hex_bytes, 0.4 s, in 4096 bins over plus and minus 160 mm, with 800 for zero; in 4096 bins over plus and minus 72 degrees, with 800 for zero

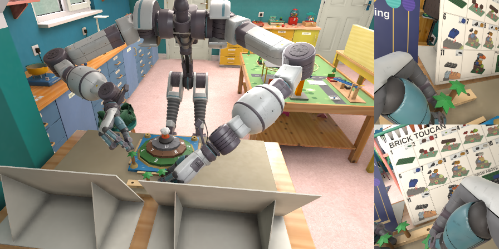R -225 537 723, 64 64 -43, -53 -4 -85, 0, tips 21 48 154, 25 64 155, 9 54 88. L -82 604 629, -71 65 28, 32 -6 94, 0, tips 22 -43 153, 25 -72 155, 9 -54 83. Base. Camera 648, 0 52 85, 100 0 0

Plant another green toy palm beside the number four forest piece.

7FE7FF8A47ED7FF7F8FFF80080080080480E80D800802834800800800800800800FF4800800800800800800800800800800800800
